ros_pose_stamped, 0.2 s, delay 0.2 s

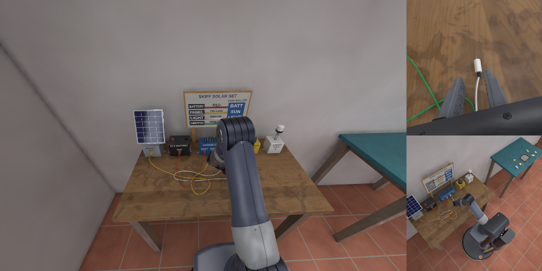R 503 -98 66, 1 -73 -68, -100 -3 2, 31. Base. Camera 27 149 754, 78 -4 -62, -5 -100 0
pose: {position: {x: 0.5027, y: -0.0983, z: 0.0661}, orientation: {x: 0.659, y: -0.636, z: 0.282, w: 0.285}}
gripper: {position: 0.0306}
base: {forward: 0.0000, left: 0.0000, turn_left: 0.000}

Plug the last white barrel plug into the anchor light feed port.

pose: {position: {x: 0.4992, y: -0.1019, z: 0.0506}, orientation: {x: 0.628, y: -0.668, z: 0.273, w: 0.290}}
base: {forward: 0.0000, left: 0.0001, turn_left: 0.000}
